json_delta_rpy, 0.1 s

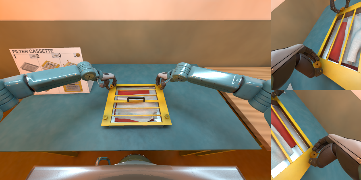R 563 -170 59, -1 0 -100, 96 28 -1, 29, tips 15 24 124, 24 68 125, 7 69 125. L 558 165 58, -1 1 -100, -86 51 1, 30, tips 14 -24 124, 23 -69 126, 6 -69 125. Base. Head 0 50. Camera 137 0 521, 64 0 -77, 0 -100 0

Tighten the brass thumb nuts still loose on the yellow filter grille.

{"right": {"rotation": {"roll": 0.2, "pitch": 0.1, "yaw": 8.0}}, "left": {"rotation": {"roll": -0.2, "pitch": -0.2, "yaw": 8.1}}}
